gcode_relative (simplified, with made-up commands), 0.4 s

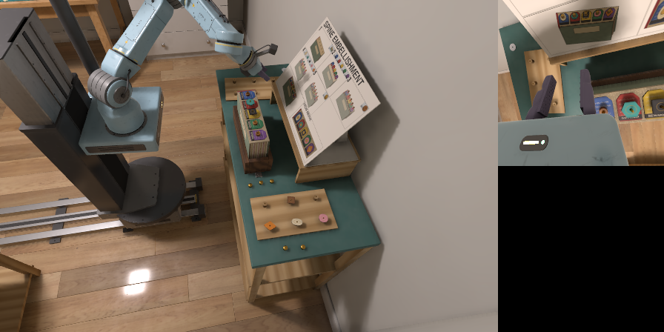R 621 -23 1018, 67 4 -74, 7 -100 0, 40. Base. Camera 459 -832 1670, 8 55 -83, 99 -9 4

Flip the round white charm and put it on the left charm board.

G91 G1 X36.5 Y86.8 Z-5.7 A0.0 B-2.0 C-1.1 S39.9
